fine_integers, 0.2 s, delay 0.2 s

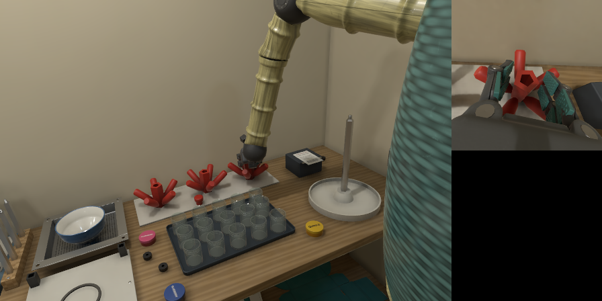R 875 -363 98, 65 -50 -58, -61 -79 0, 60. Camera 72 430 673, 70 -58 -42, -67 -74 -9
87490,-36321,9800,24188,-8220,12474,6005

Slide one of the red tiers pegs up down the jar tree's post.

87881,-36613,8479,24200,-8210,12499,6003
